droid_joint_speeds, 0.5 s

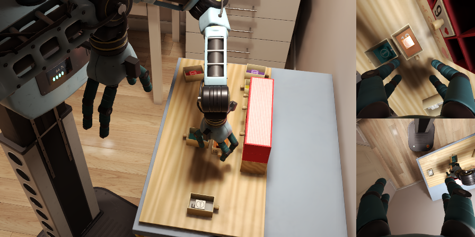R joints 132 37 -93 113 130 -98 -13, 336 -93 1312, 0 0 -100, 0 100 0, 112, tips 19 -66 131, 19 66 131, -19 66 131, -19 -66 131. L joints 54 52 -87 108 -124 79 53, 394 221 885, 1 12 -99, 99 -14 0, 60, tips 18 38 131, 19 -38 131, -19 -38 132, -19 38 131. Torso joints 830. Base. Camera 718 -492 1873, -36 56 -74, 85 53 -1

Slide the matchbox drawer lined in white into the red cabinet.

[0.00, 0.00, 0.00, 0.01, 0.00, 0.00, 0.00, 0.00, 0.000, 0.000, 0.000, 0.000, 0.000, 0.000, 0.000, 0.000, 0.000, 0.000, 0.000, 0.000, -0.09, -0.39, 0.21, -0.35, 0.03, 0.06, 1.33, 0.46, 0.000, 0.000, 0.000, 0.000, 0.000, 0.000, 0.000, 0.000, 0.000, 0.000, 0.000, 0.000, 0.002, 0.000, 0.000, 0.000]
